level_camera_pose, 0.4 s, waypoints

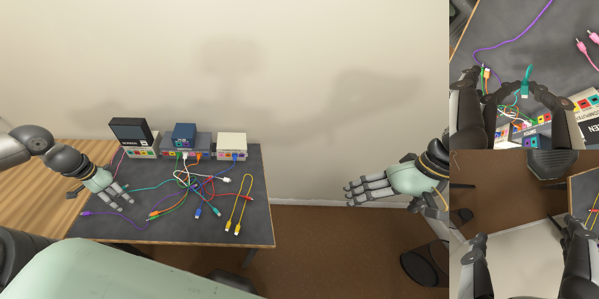R 414 425 196, 0 100 0, -97 0 26, 126, tips 0 -75 145, 23 74 147, 0 74 147, -23 74 147. L -407 591 319, 15 98 12, -64 1 77, 9, tips 0 15 144, 23 -78 145, 0 -11 146, -23 -83 143. Base. Camera 700, 0 75 67, 100 0 0
R604606299500600500403500526126t500500500i500500500m500500500r500500500 L398648330515598512436501577009t500500500i500500500m500500500r500500500 B500500500

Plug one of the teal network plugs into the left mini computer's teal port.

L382651353507598520407500537000t500481491m500528484r500504501
